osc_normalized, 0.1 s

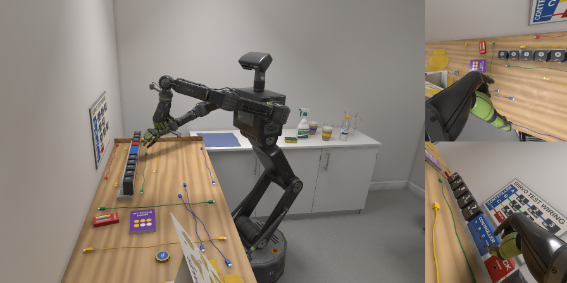R 602 -318 99, 68 5 -73, 64 45 63, 13, tips 15 27 125, 15 67 126, 6 44 74, -10 40 66, -21 39 60. L 604 64 325, -44 -19 -87, -80 -35 48, 71, tips 15 12 123, 15 -105 124, 6 -44 75, -10 -40 67, -21 -39 60. Base. Camera 1060 1402 781, -44 -83 -35, -89 46 3

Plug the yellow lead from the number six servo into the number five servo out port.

[0.020, 0.078, 0.000, 0.080, 0.018, -0.060, 0.73, 0.000, 0.000, 0.000, 0.000, 0.000, 0.000, 0.000, 0.000, 0.000, 0.000, 0.000, 0.000, 0.000, 0.000, 0.000, 0.000, 0.000, 0.000, 0.000, 0.000, 0.000, -0.48, 0.000, 0.000, 0.000, 0.000, 0.000, 0.000, 0.000, 0.000, 0.000, 0.000, 0.000, 0.000, 0.000, 0.000, 0.000, 0.000, 0.000, 0.000]
